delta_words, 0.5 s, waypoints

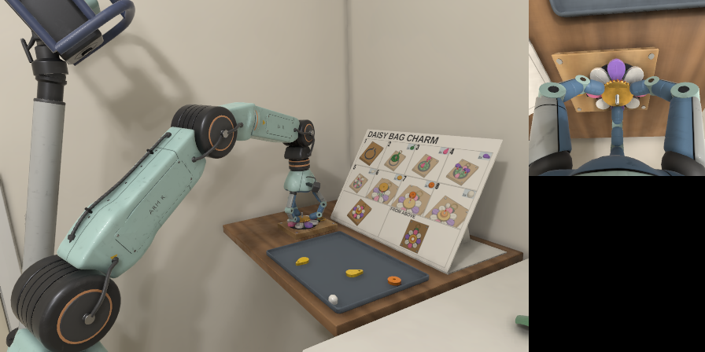R 85 358 998, 1 100 0, -99 1 14, 40, tips 0 -28 133, 24 14 132, -24 15 132. Base. Camera 390, -2 22 98, 100 7 0

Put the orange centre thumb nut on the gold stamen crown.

R right 0 tipaway 0 open 8t500496500i503502500m496502500 B500500500
